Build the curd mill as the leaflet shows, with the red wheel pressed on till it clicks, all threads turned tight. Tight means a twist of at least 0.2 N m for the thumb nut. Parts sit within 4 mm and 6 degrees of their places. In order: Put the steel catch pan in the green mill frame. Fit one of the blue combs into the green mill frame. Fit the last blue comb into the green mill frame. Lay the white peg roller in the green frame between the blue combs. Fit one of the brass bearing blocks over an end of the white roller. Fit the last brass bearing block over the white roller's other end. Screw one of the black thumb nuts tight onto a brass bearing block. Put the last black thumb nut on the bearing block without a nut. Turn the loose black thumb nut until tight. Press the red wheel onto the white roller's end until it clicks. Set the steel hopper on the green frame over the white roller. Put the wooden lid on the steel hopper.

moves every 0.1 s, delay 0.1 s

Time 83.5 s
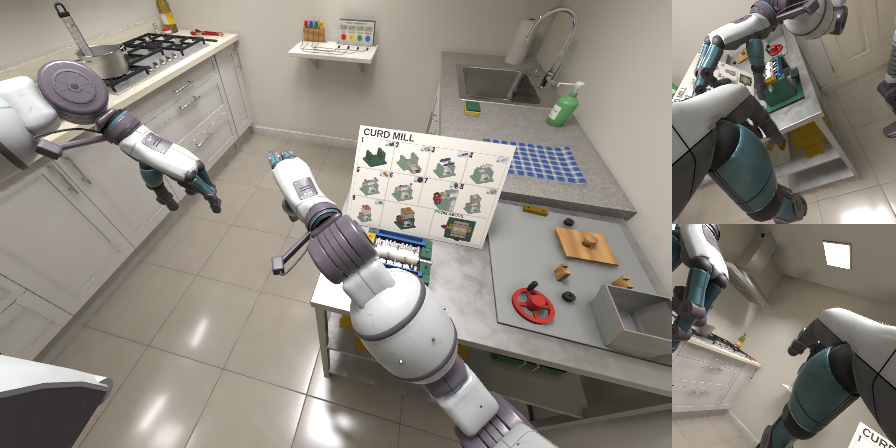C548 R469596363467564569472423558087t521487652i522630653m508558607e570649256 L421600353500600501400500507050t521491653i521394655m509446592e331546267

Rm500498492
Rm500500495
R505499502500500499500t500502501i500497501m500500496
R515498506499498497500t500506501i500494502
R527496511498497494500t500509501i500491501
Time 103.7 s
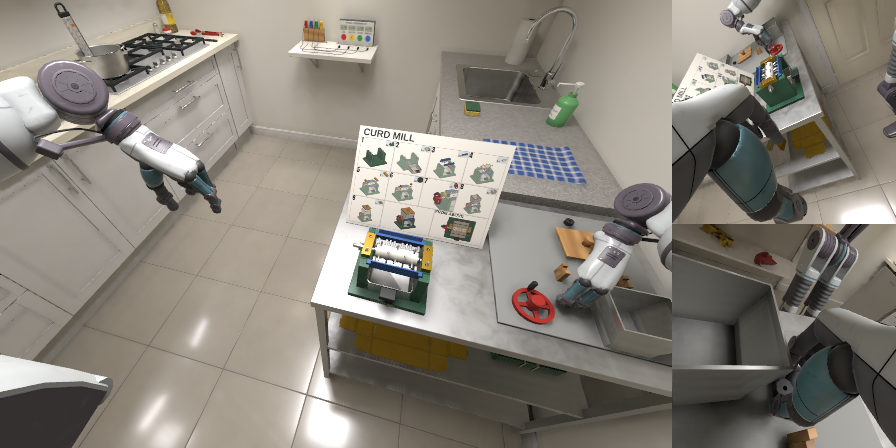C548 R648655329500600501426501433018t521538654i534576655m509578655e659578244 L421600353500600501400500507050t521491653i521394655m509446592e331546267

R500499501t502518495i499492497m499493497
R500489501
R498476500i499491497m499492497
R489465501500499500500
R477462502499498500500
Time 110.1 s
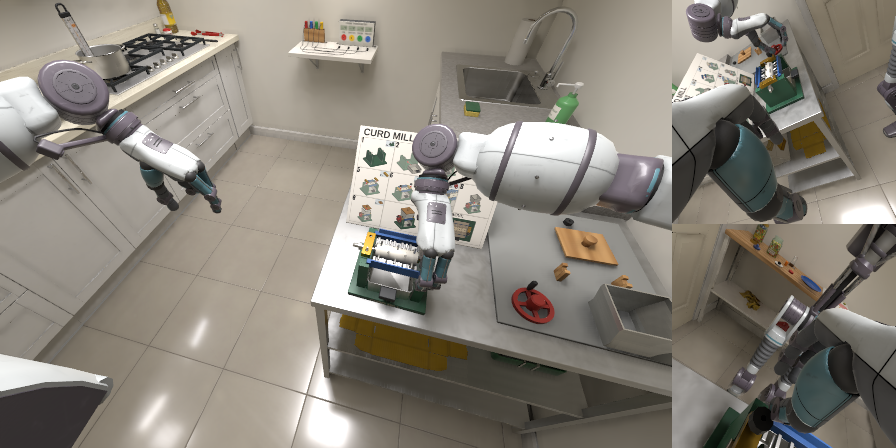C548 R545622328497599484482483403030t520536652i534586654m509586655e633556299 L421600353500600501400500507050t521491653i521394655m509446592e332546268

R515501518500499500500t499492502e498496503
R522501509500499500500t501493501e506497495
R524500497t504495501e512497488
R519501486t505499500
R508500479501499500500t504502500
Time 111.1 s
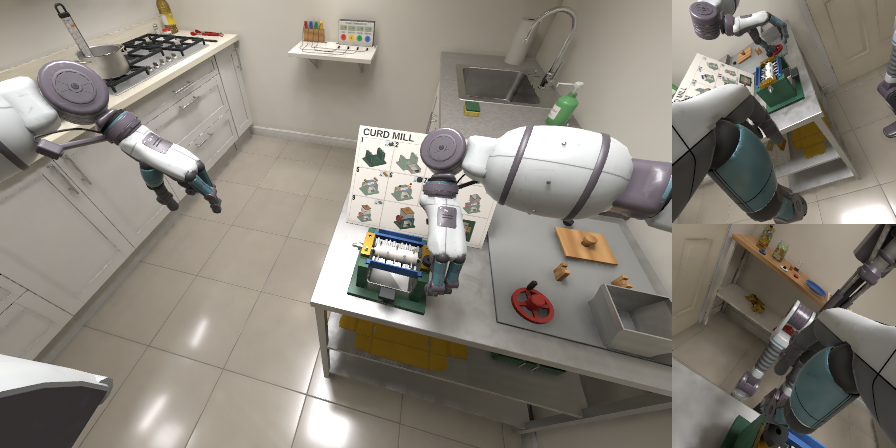C548 R549623323498599483485483403033t527533653i534586654m509586655e637555295 L421600353500600501400500507050t521491653i521394655m509446592e331546268

R490501522t493495501
R502502525500499500500t495492501
R514502520t498491501
R522501510500499500500t501492501
R524500497e512495488
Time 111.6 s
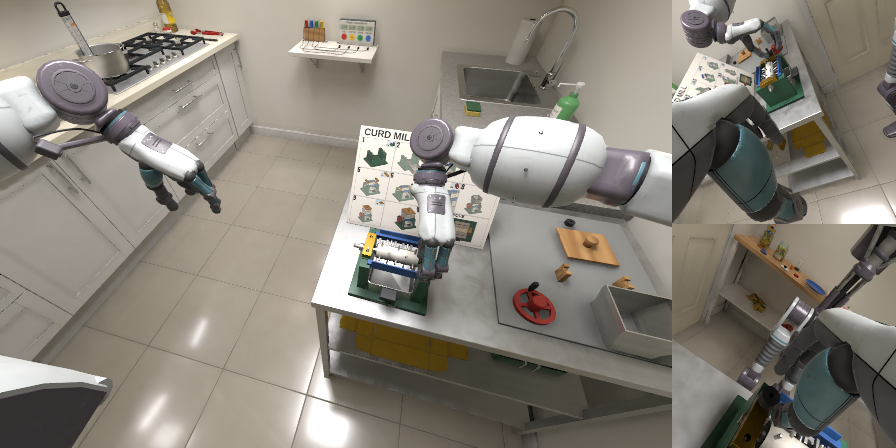C548 R550623332498599483486483402038t517527653i534586654m509586655e633555299 L421600353500600501400500507050t521491653i521394655m509446592e331546267

R519499486t504499501
R508499480500499500500t503501500
R497501478500499500500t503503500
R486500483t501504500
R480500492500499500500t499504500
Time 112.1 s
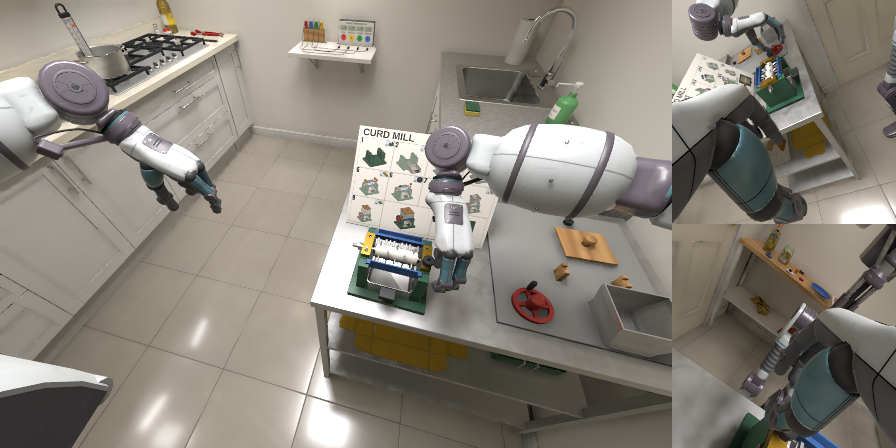C548 R553623324498599484487484402039t526527654i534586654m509586655e637555294 L421600353500600501400500507050t521491653i521394655m509446592e331546268

R477500503t496504499e486500516
R480500514t493500499e483499519
R489501523t493495500e484500516
R500501525500499500500t495491501
R513502520500499500500t498489502
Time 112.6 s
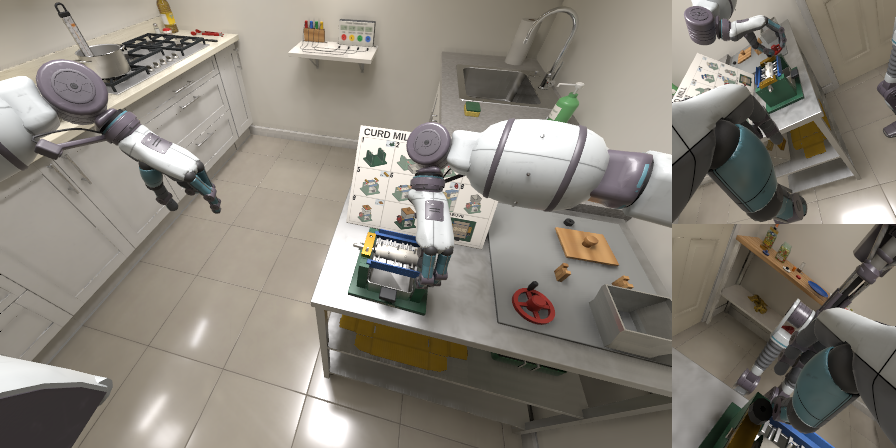C548 R546622330498599484488484402031t518534652i534586654m509586655e631555301 L421600353500600501400500507050t521491653i521394655m509446592e332546267

R522502511t500491502
R524500498500499500500t503495501
R519499487t503499500
R508500480t503502500e513496487
R498500479t502504500
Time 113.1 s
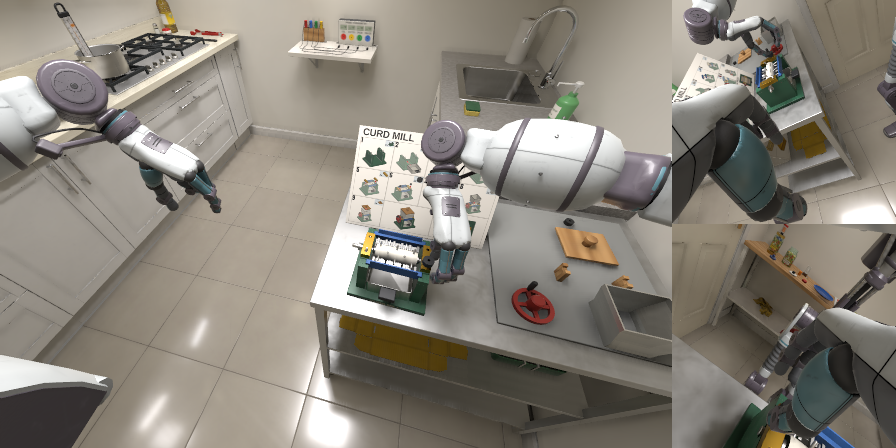C548 R555623328498599484490483402041t521524654i534586654m509586655e636554295 L421600353500600501400500507050t521491653i521394655m509446592e331546267

R487500483500499500500t501505500
R480501490t498506499
R476501502
R479501513499499500500t493500499
R488501522t493495500e483499517
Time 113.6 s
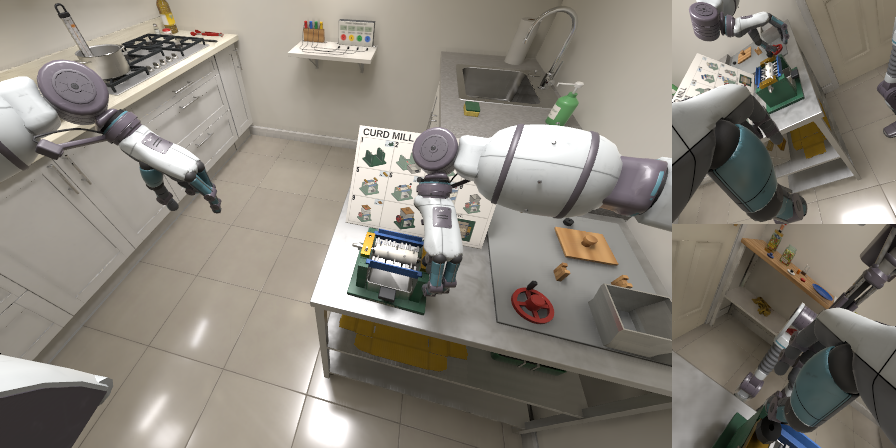C548 R547623325499599484490484402029t523537652i534586654m509586655e633556299 L421600353500600501400500507050t521491653i521394655m509446592e331546268

R500501525500499500500t495492501
R513501521500499500500t498490502
R521501511t501492502
R523500498500499500500t504495501
R519500488t504499500
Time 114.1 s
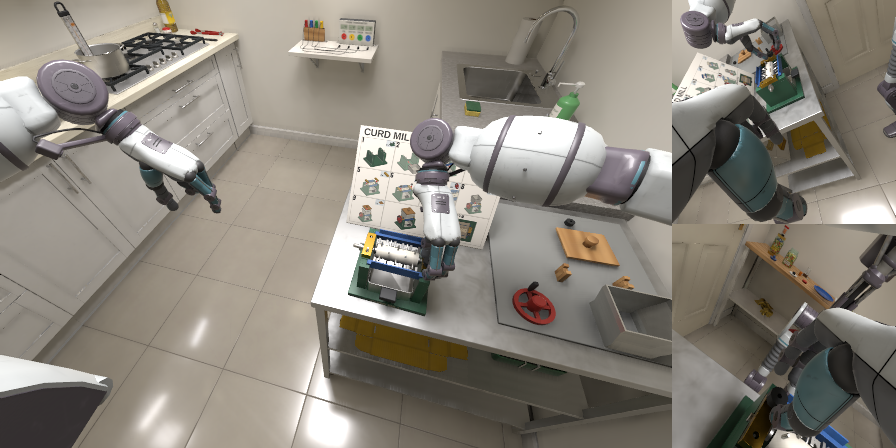C548 R552623332499599483492483402040t517526654i534586654m509586655e631555300 L421600353500600501400500507050t521491653i521394655m509446592e331546267

R510500480t503501500e514497487
R499500478500499500500t502504500e509497491
R487500482t501504500
R479500490t499505499
R476501502t495503499
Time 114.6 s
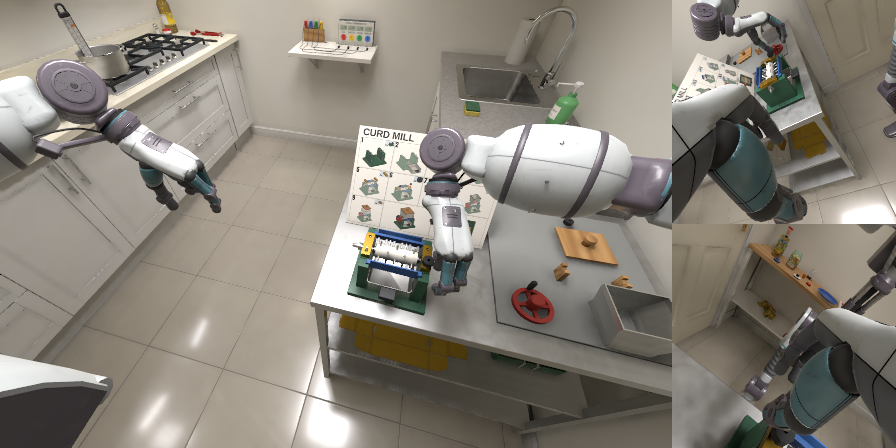C548 R552623323499599484493484402037t527529654i534586654m509586655e636554295 L421600353500600501400500507050t521491653i521394655m509446592e331546268

R479501513500499500500t493500500
R488501522t493495501
R499501525500499500500t495492501e489497511
R513501521500499500500t498491501e497493505
R521501512t500492501e504486498
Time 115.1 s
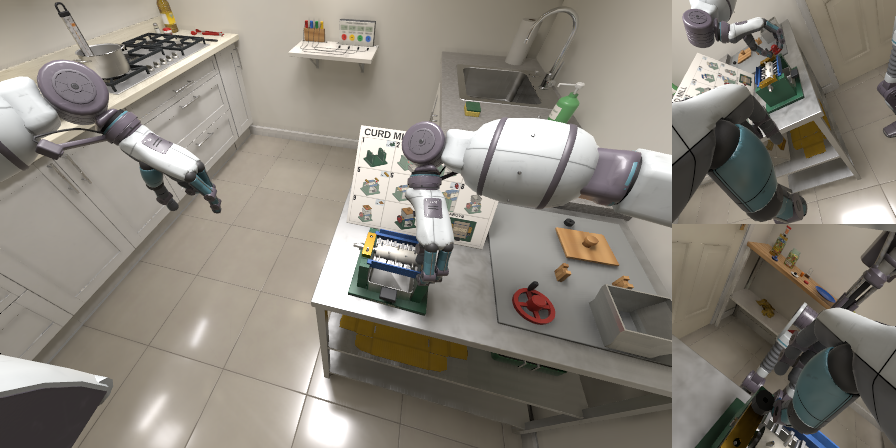C548 R548623331500599483495483402035t516531653i534586654m509586655e630554301 L421600353500600501400500507050t521491653i521394655m509446592e332546267

R524501499500499500500t503495501e511483492
R519499489t504498501e514487488
R510501480t504501500e513497487
R502499480500499500500t503504500e510499490
R499499488t502505499
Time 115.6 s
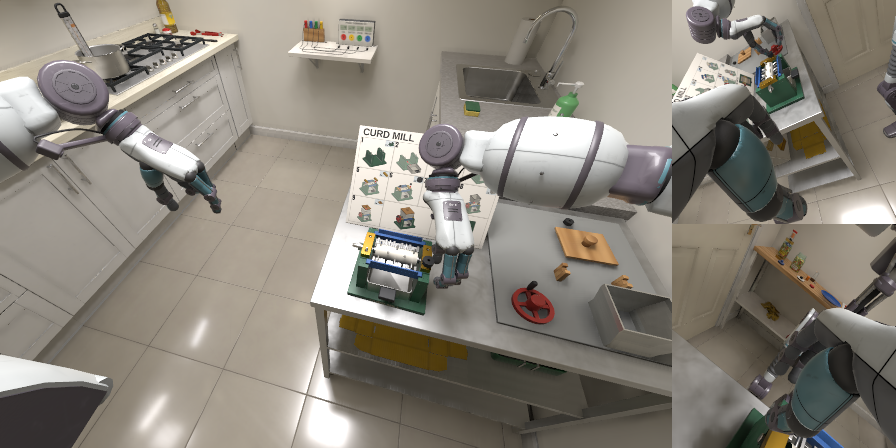C548 R556623326499599484496484401041t522525654i534586654m509586655e636549296 L421600353500600501400500507050t521491653i521394655m509446592e331546267

Rt500505499
hold
Rt499501500
Rt498501500
hold
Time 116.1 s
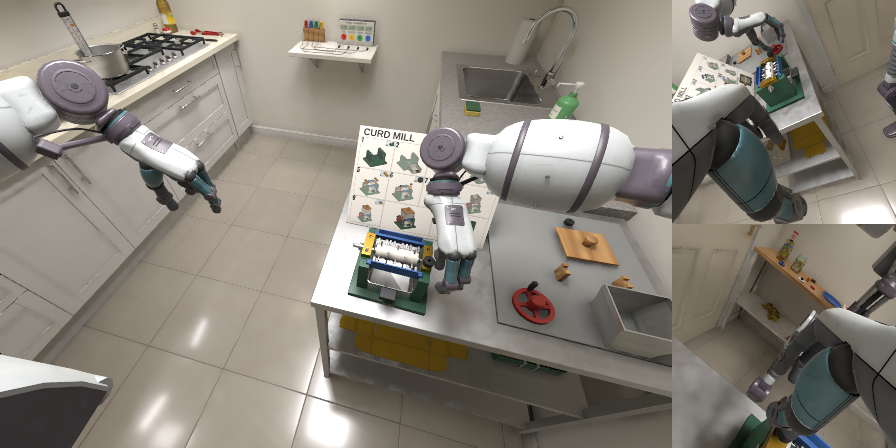C548 R555623325500599483496483401036t522530653i534586654m509586655e636550296 L421600353500600501400500507050t521491653i521394655m509446592e331546267

R493500496t498500500
R484500492
R478500496
R477500506500499500500t495498500
R483501517t494495501e483500516
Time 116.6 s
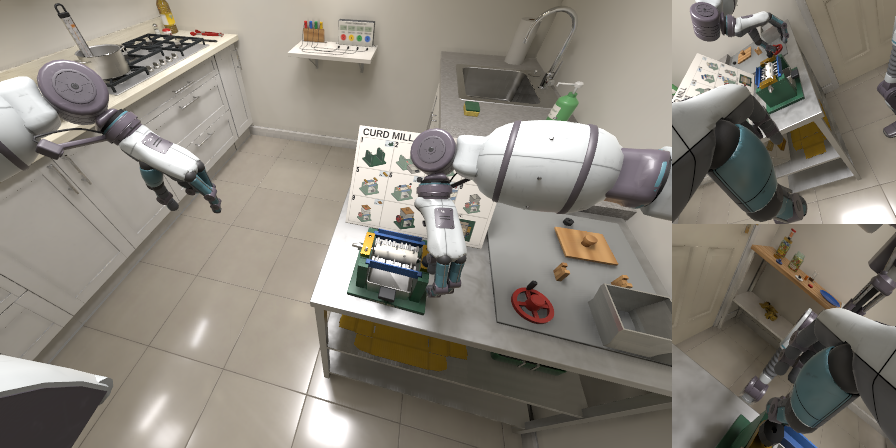C548 R548623324500599484496484401030t523536652i534586654m509586655e632551300 L421600353500600501400500507050t521491653i521394655m509446592e331546268

R493502524t495492501e485498514
R506501523500499500500t498491501
R518501516t500493501
R523500505500499501500t502499500
R523500493t503501500
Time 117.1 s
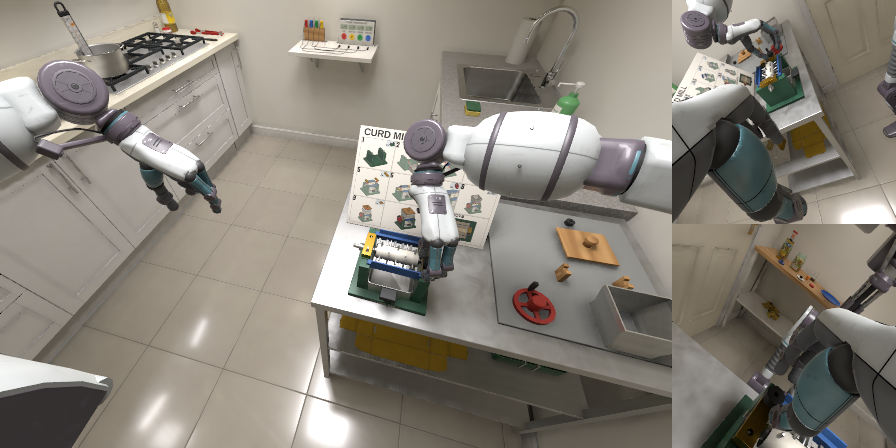C548 R551623332500599483497483401039t518527653i534586654m509586655e629550302 L421600353500600501400500507050t521491653i521394655m509446592e331546267

R514500484t503503500
R505500478500499499500t502504500e512496489
R494500479t501504500
R484500484500499500500t500504499
R478500495t498503499
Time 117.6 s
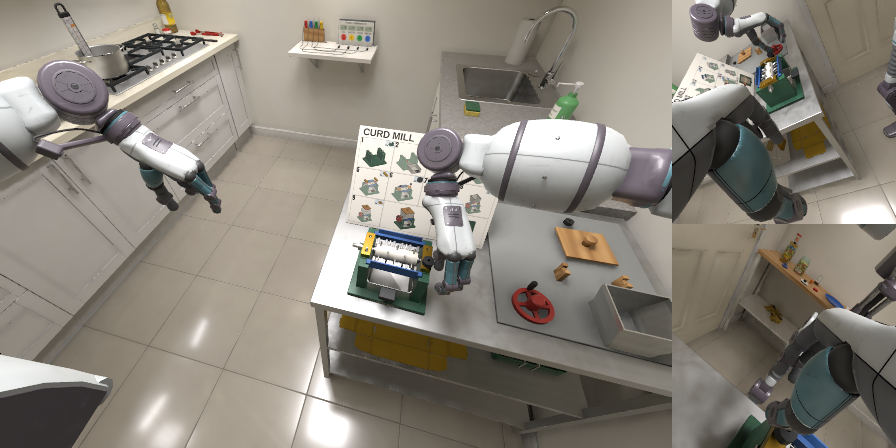C548 R553623323500599484499484401035t525531653i534586654m509586655e635550297 L421600353500600501400500507050t521491653i521394655m509446592e331546267

R476500506
R483500517500499500500t495497500
R492501524t495494501e485498515
R505501523t497491502e492496508
R516501519500499500500t500490502
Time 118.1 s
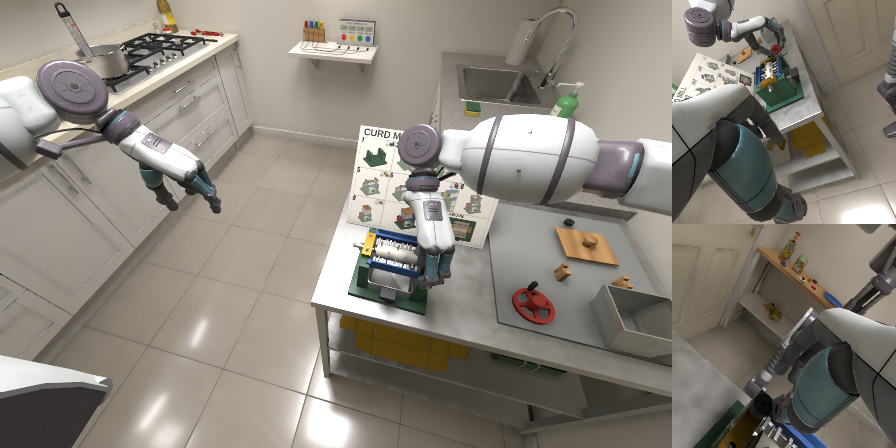C548 R547623330500599483500483401032t517533652i534586654m509586655e629550303 L421600353500600501400500507050t521491653i521394655m509446592e332546267

R523500508t503493501
R524500495t505497501
R517500484500499500500t504499500
R506500478t503502500e512498488
R494500479t501503500e505498495
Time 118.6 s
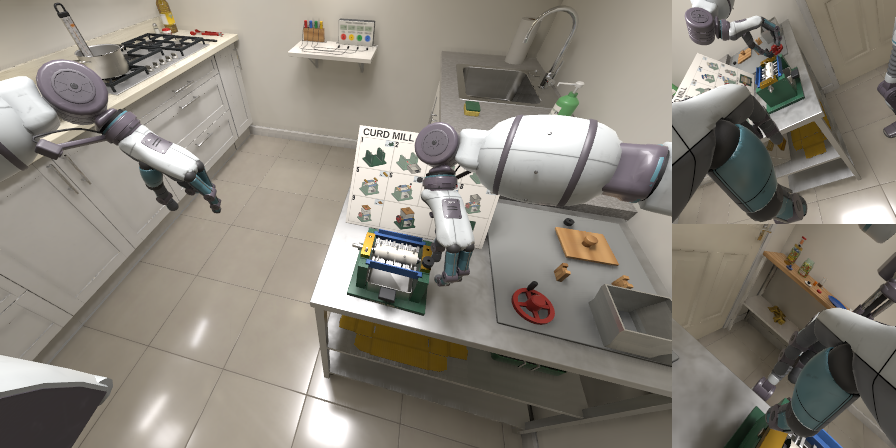C548 R556623327500599484502484401040t522526654i534586654m509586655e634550298 L421600353500600501400500507050t521491653i521394655m509446592e331546267

R484499485t499503500
R478500495t497504499
R477501506499499500500t495501499
R482501516500498500500t494498500
R491501523502499501500t494494501e486498513
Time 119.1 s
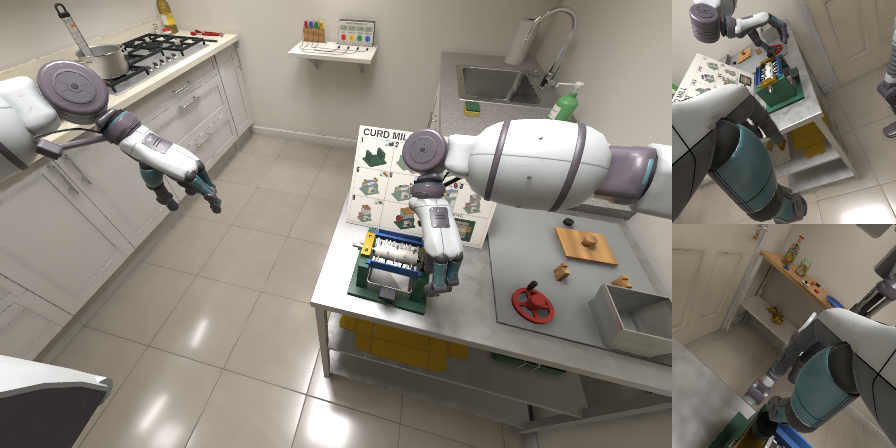C548 R547623325501599484503484401029t522537652i534586654m509586655e630551302 L421600353500600501400500507050t521491653i521394655m509446592e331546268

R504502524505499501500t497491501
R516503521509499500500t500491501
R516504514511500500500t502495501
R508504508510500501500t502499501
R500503504507500501500t502502500
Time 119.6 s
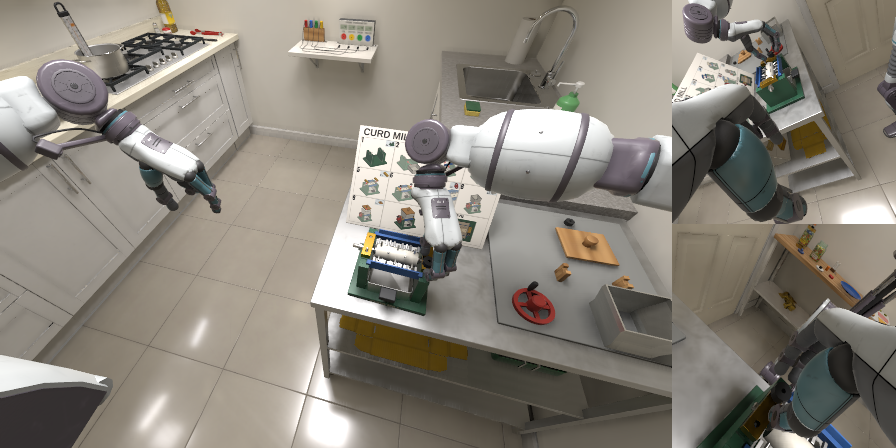C548 R551625335500600498504498400039t519527654i534586654m509586655e631549300 L421600353500600501400500507050t521491653i521394655m509446592e331546267

R498502502t502503500
hold
hold
Rt500502500m500499500
R501501499499499500500t500504500i500496500m500495500
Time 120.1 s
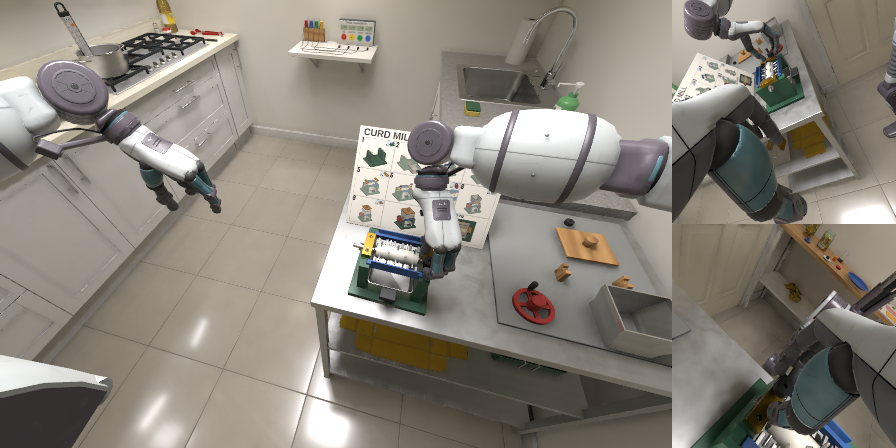C548 R551625336500600501504501400035t521530653i534586654m509586655e633549300 L421600353500600501400500507050t521491653i521394655m509446592e331546267

Rt500505500i500495500m500495500
R500501499499501499500t500506500i500495500m500494500
R500501499499510499500t500505500i500495500m500494500
R500502499499519500500t500506500i500495500m500494500e509501490
R501502500499524501500t500506499i500495500m500500499
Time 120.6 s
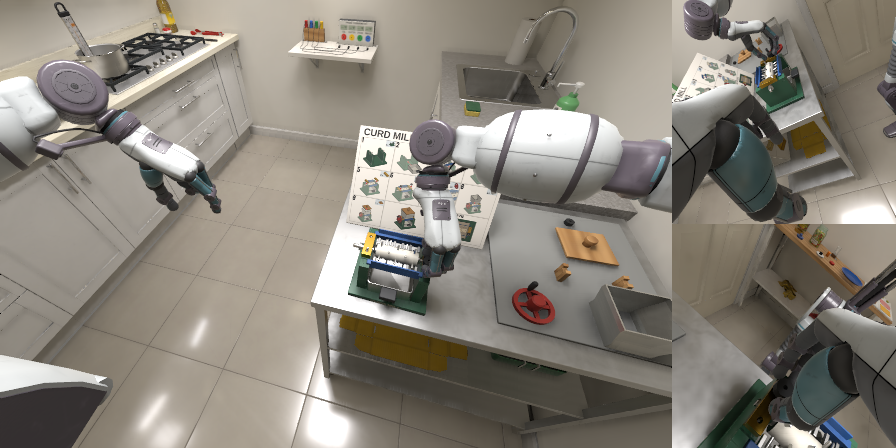C548 R551625335501600501490501400023t520535654i534578655m509578655e635549298 L421600353500600501400500507050t521491653i521394655m509446592e331546267

R502502500499525501500t502507499i500495500
R502502500499525500500t501506500i500501500
R501501500500525500500t502506499i499497499m500496499e515500483
R501501500500524501500t506520493i498489496m499489496
R501501499499524501500t508533486i497481493m499483493
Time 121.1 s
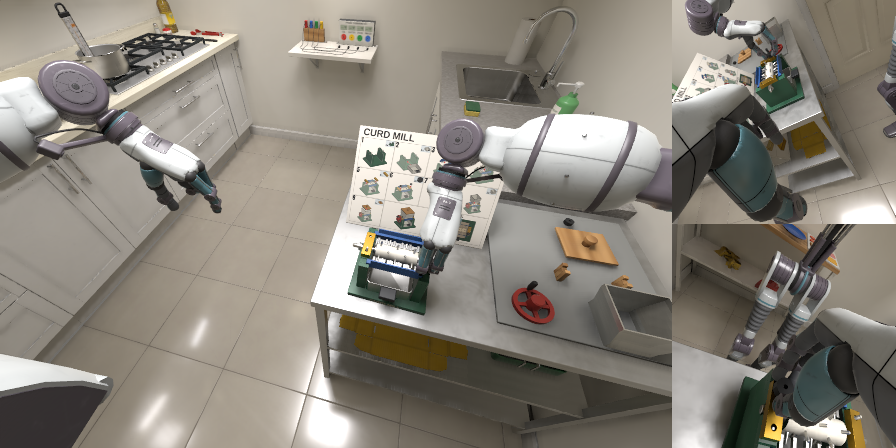C548 R551625336501600500448501415015t518542653i534576655m509578654e642550290 L421601353500600501400500507050t521491653i521394655m509446592e331546267

R501501499499525501500t508536484i496479492m499481492
R501501499500525500500t508536484e516499479
R501501499500525500500m498482492
R500500500500524501500
R500500500500524501500e515498477
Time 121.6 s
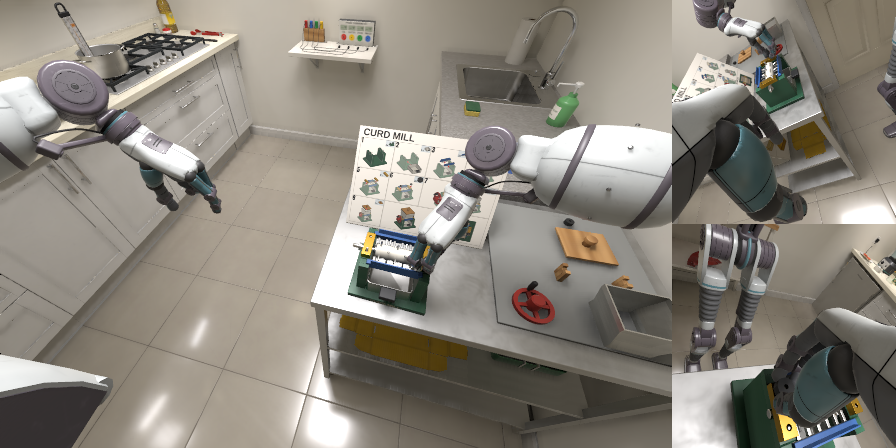C548 R552625335501600499416500446012t519543652i534575654m508576654e650550279 L421600353500600501400500507050t521491653i521394655m509446592e331546267

R500500500501524501500
R500500500501524500500
R500500500500525500500
R500501500500525501500e512495478
R500501500501524501500
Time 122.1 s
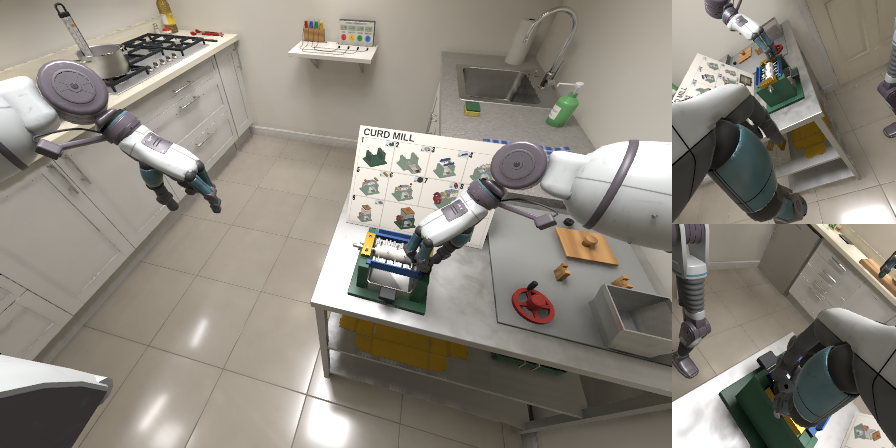C548 R552625335500600499401500489012t519543652i533575654m508576654e657548267 L421600353500600501400500507050t521491653i521394655m509446592e331546267

R500500500501524500500
R500500501500524500500
R500500501500524500500
R500500501501524500500e506493485
R501500501501524500500
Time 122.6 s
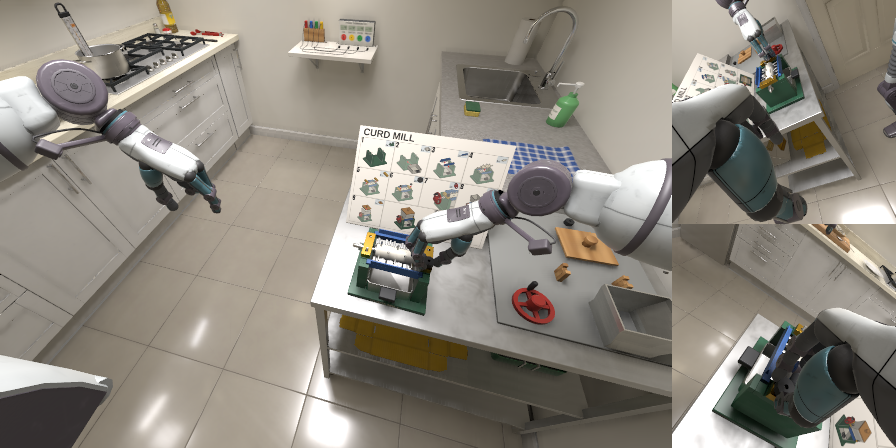C548 R551625334500600499406500533012t517543652i534574654m508576654e661546258 L421600353500600501400500507050t521491653i521394655m509446592e331546267

R501500501500525500500
R501501502500525500500t512536484i497480492
R501501502500525500500
R501500501500525499500
R501500501500523499500
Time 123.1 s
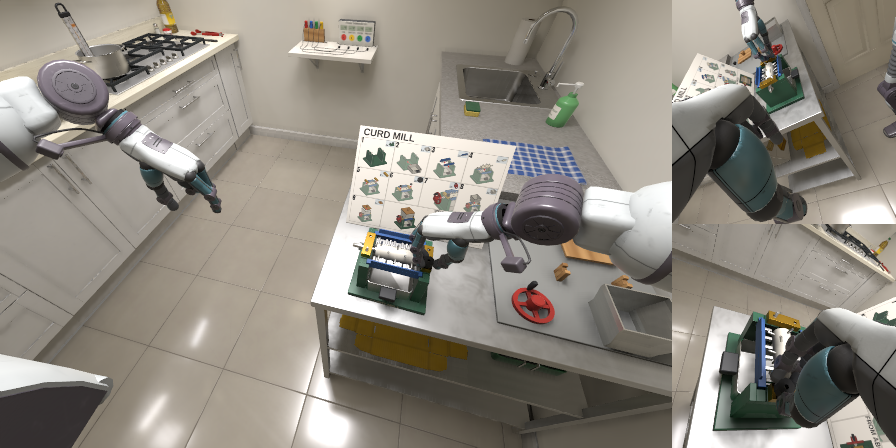C548 R551625334499600499429500570011t514543652i536572654m508578654e663547254 L421600353500600501400500507050t521491653i521394655m509446592e331546268

R501500502501515499500t515536484i495483493m500480491
hold
R502500502500502500500t518536484m499479491
hold
Rt520536484i494483493
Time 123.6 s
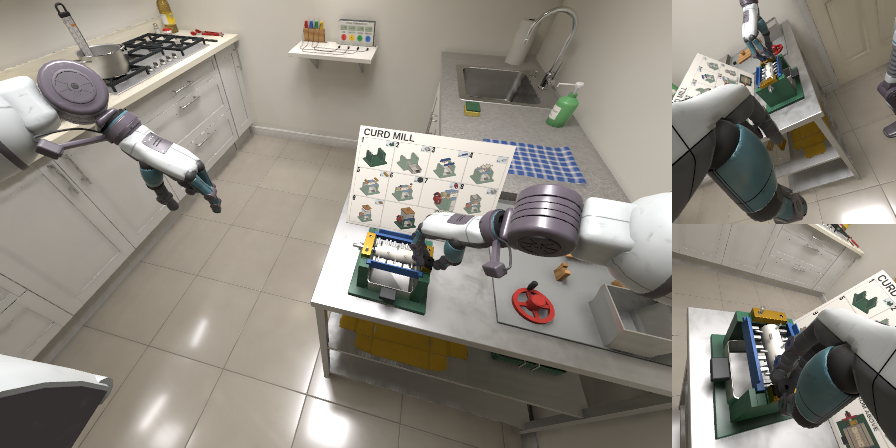C548 R551625334499600500438499579011t512544651i536572654m509578654e663548253 L421600353500600501400500507050t521491653i521394655m509446592e331546268

R500500501500500500500
hold
Rt521537483i495481492
hold
R500500500500500500500
hold
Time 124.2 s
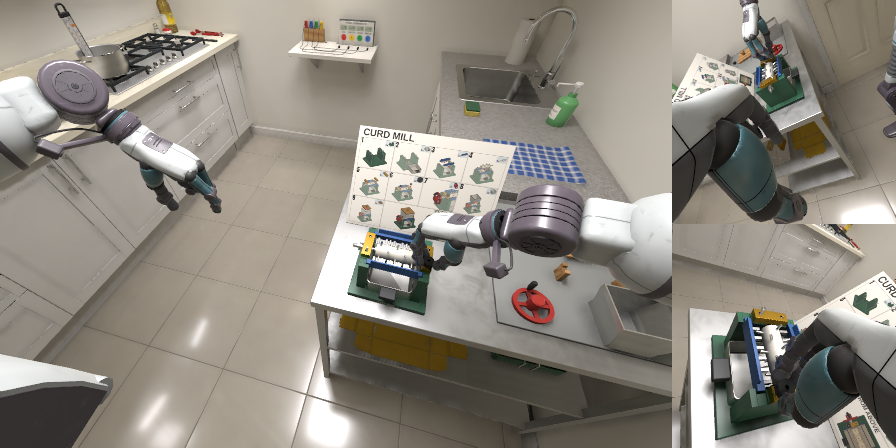C548 R551625334498600501437499578012t513543652i534573654m508577654e663548252 L421600353500600501400500507050t521491653i521394655m509446592e331546267

Rt522538483m499480490
hold
Rt520536484i496482492
R501500501500502499500t511518495i498491497m501491497
R502500502499503499500t499500500i500500501m501500500
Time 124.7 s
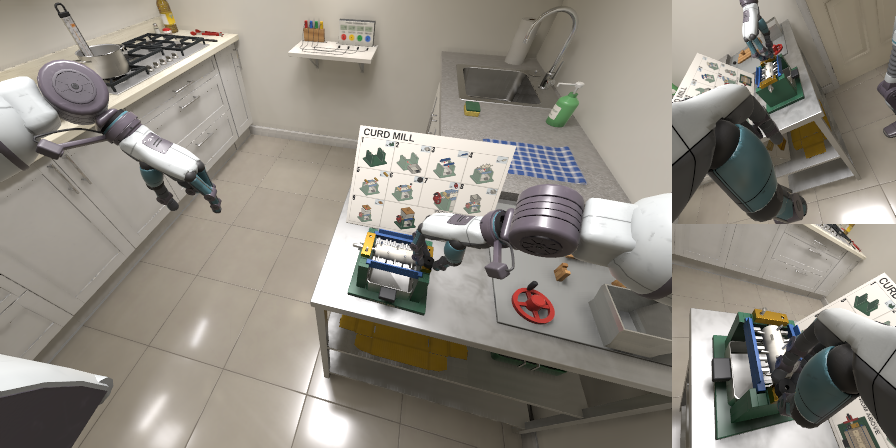C548 R551625334498600501437499578012t513543652i534573654m507577654e663548253 L421600353500600501400500507050t521491653i521394655m509446592e331546267

R502500502499503499500t500499500i500501500m501501500
hold
Rt501500500i499500499m500501500
Rt500499499i499500499m500502500
Rt501495499i499504499m500506500
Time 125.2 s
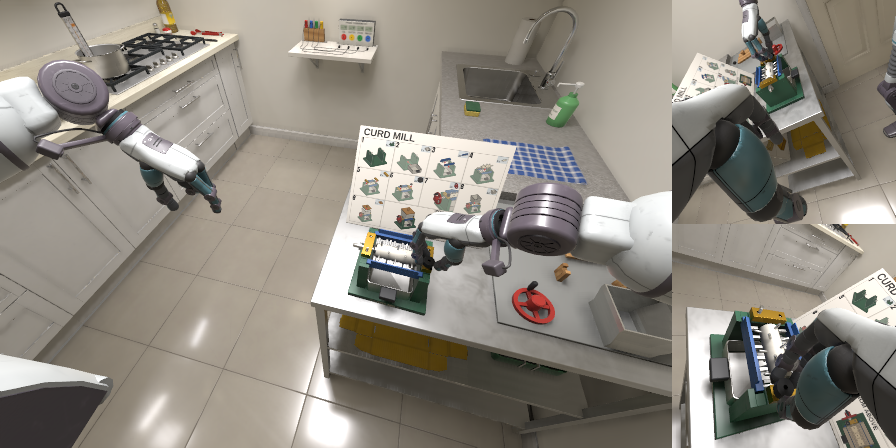C548 R551625334499600500439500579017t513540652i534577655m508579654e663548253 L421600353500600501400500507050t521491653i521394655m509446592e331546267

Rt505490501i499508500m500510500
Rt506491502i499510500m501508500
Rt506495501i500506500
Ri500501500
R500500500t502500500
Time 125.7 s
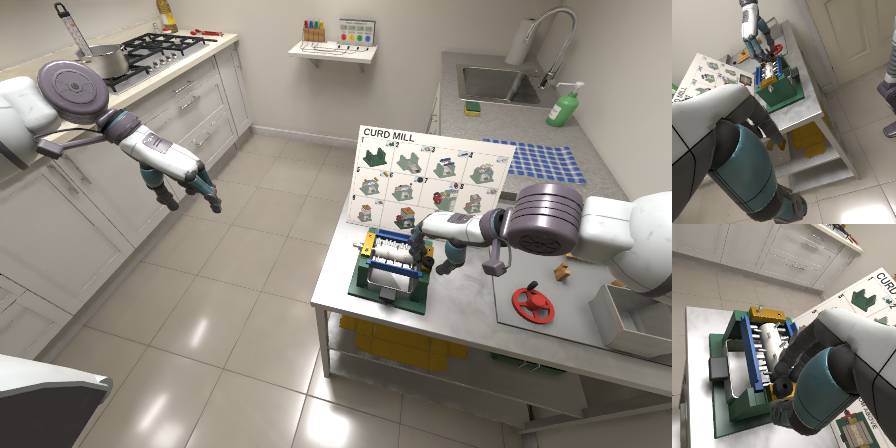C548 R551625334499600500439500579036t519531653i533587654m509589654e663548253 L421600353500600501400500507050t521491653i521394655m509446592e331546267

hold
Rm501501500
Rt501500500
hold
R500493500
R500482500m500500501
R508475504500503500500m500499500
R519476509500508500500m499498500
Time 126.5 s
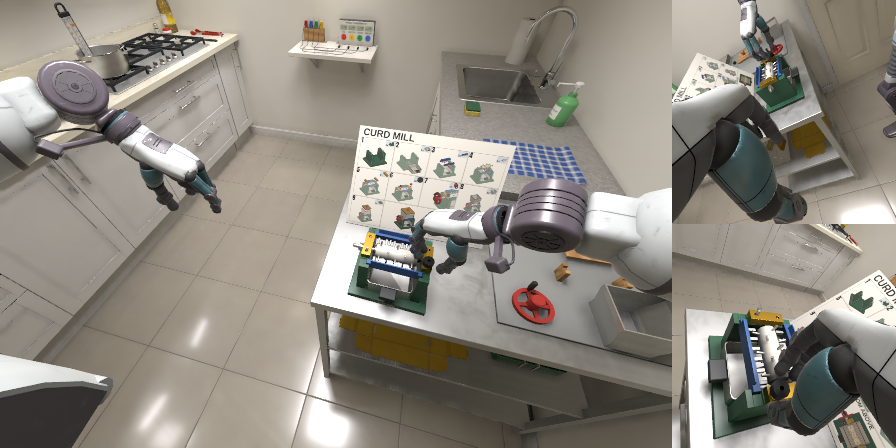C548 R552620335499600500440500580036t521531653i533585654m510590655e663546251 L421600353500600501400500507050t521491653i521394655m509446592e331546267

R532486514500513500500m499497500
R542500518500517500500m500497500
R547511521500519499500e505499483
R548513522500519499500
R547511522500519499500m500499500
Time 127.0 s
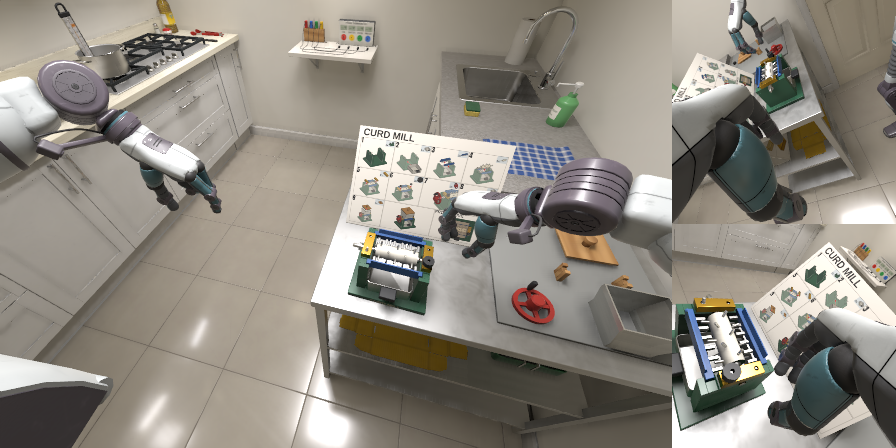C548 R572618344499600500464500593034t521531653i533585654m509586654e666545242 L421600353500600501400500507050t521491653i521394655m509446592e331546267

R546512521500519499500
R546511521500519499500
R547512521500519499500
R548512522501519499500e500501499
R547512522501519499500e500500502
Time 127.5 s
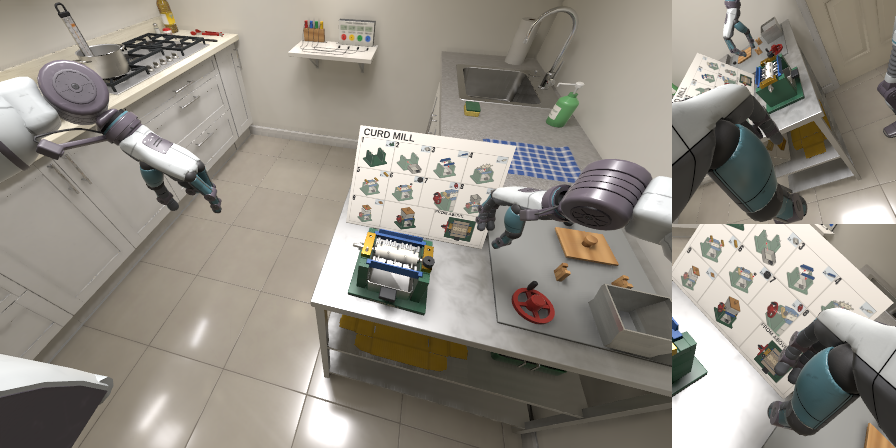C548 R597624355499600499499501600034t521531653i533585654m509585654e667546239 L421600353500600501400500507050t521491653i521394655m509446592e331546268

R547512521500519499500
R547513521500519499500
R547511522501519499500
R546512521500519499500
R546512522500519499500e496503514
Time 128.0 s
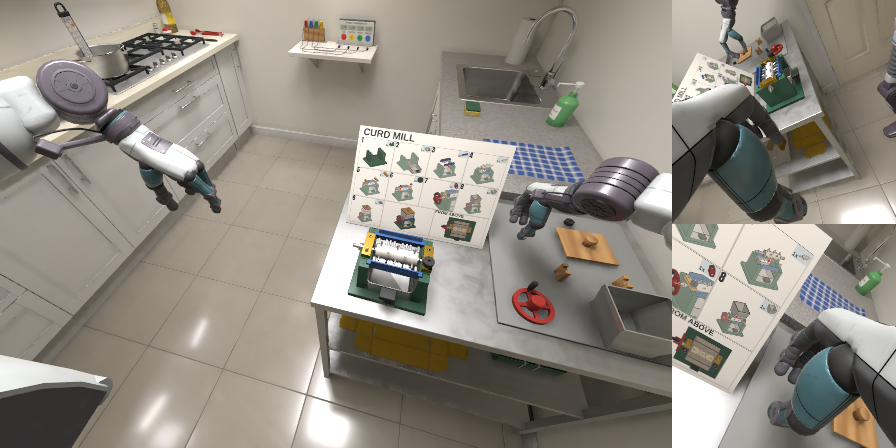C548 R623630366499600499534501594034t521531653i533585654m509585654e666548242 L421600353500600501400500507050t521491653i521394655m509446592e331546267

R547512522500519499500e495502516
R547512522501519499500e495504518
R546513521501519499500e494506520
R546513521500519499500
R547509523500519498500
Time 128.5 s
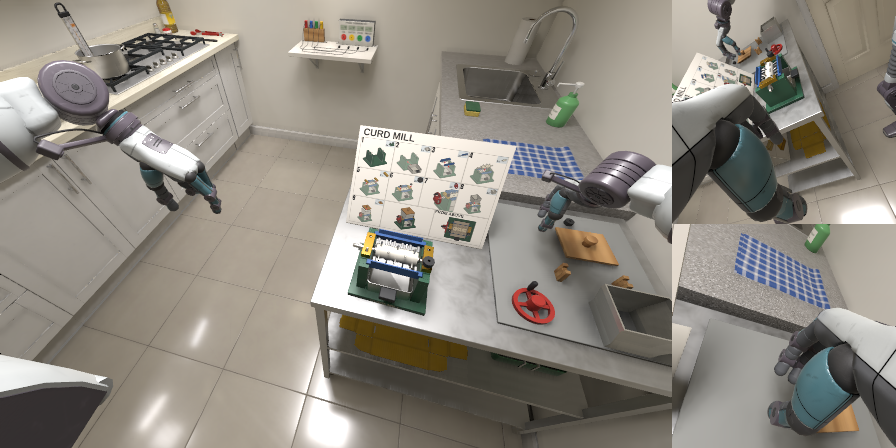C548 R648637378498600499565502576034t521531653i533585654m509585654e663550252 L421600353500600501400500507050t521491653i521394655m509446592e331546267

R546513522500519498500
R546513522500519499500
R546514522500519499500e485508531
R544514522501518498500e483508534
R535514518501515498500
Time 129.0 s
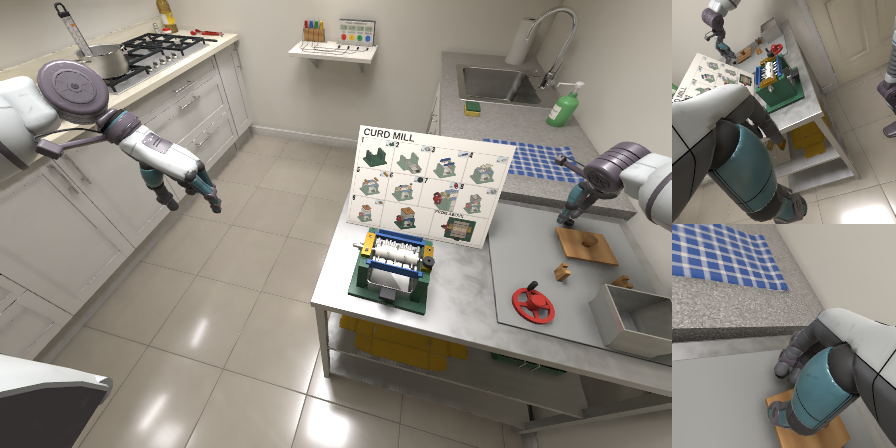C548 R674644390498600499588502548034t521531653i533585654m509585654e655555268 L421600353500600501400500507050t521491653i521394655m509446592e331546267

R523516511500510498500
R512512506500505499500
hold
hold
hold
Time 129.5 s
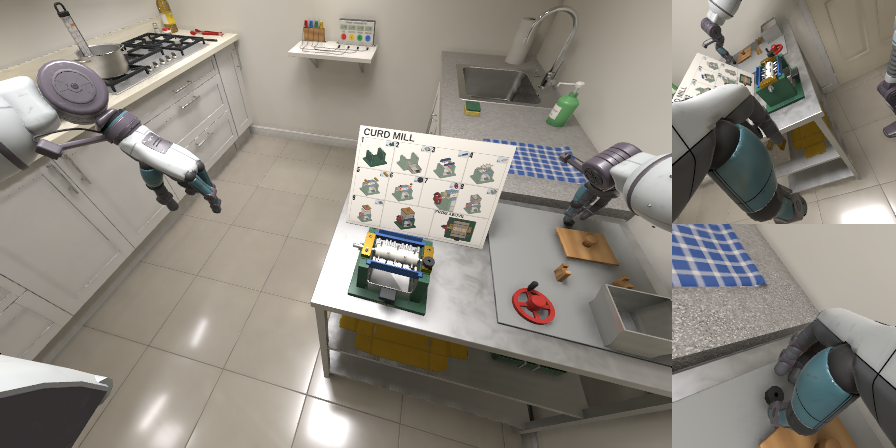C548 R683649394499600499593502536034t521531653i533585654m509585654e651559274 L421600353500600501400500507050t521491653i521394655m509446592e331546267

hold
hold
hold
R500501501
hold
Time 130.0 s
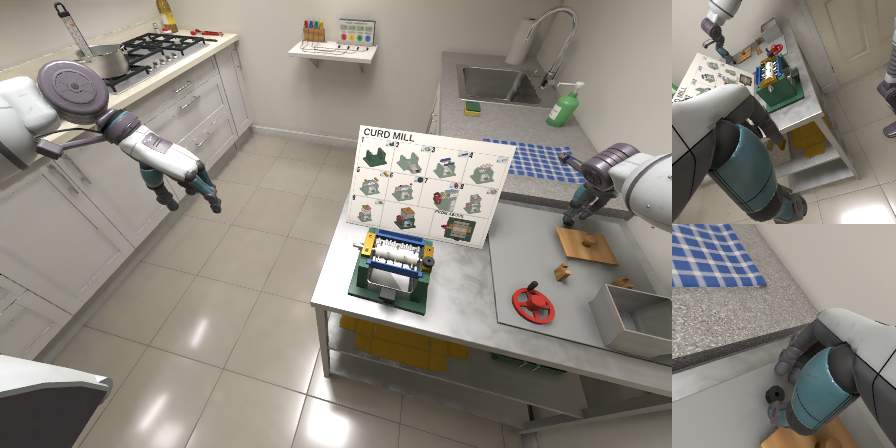C548 R683649394499600499593501537034t521531653i533585654m509585654e651559274 L421600353500600501400500507050t521491653i521394655m509446592e331546267

hold
hold
R500506499501499499500
R500513498
R500516498501499499500
